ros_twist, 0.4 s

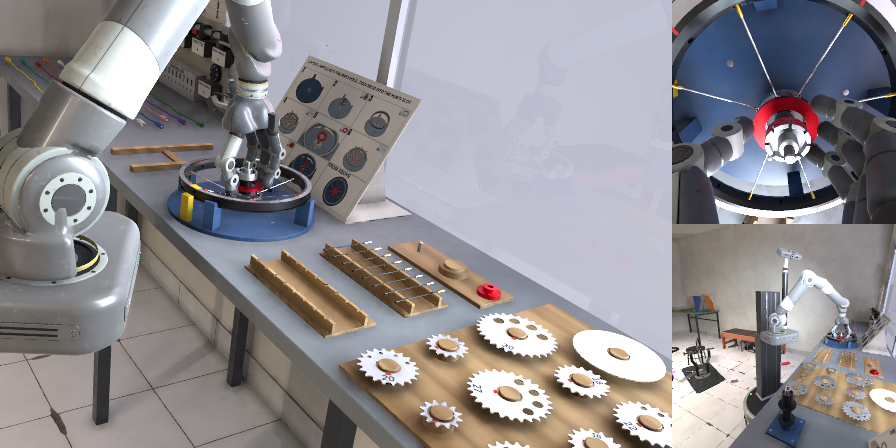R 341 489 71, 4 5 -100, 65 76 6, 67, tips 0 -44 176, 30 35 177, 0 46 178, -30 36 177. Base. Camera 232 -864 552, 21 90 -38, 98 -16 15

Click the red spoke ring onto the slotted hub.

twist: {linear: {x: 0.001, y: 0.001, z: -0.046}, angular: {x: 0.00, y: 0.00, z: 0.00}}
gripper: {position: 0.052}
thumb: {thumb_x: 0.000, thumb_y: 0.000, thumb_z: 0.000}
index: {index_x: 0.000, index_y: 0.000, index_z: 0.000}
middle: {middle_x: 0.000, middle_y: 0.000, middle_z: 0.000}
ring: {ring_x: 0.000, ring_y: 0.000, ring_z: 0.000}
cmd_vel: {linear: {x: 0.000, y: 0.000}, angular: {z: 0.000}}
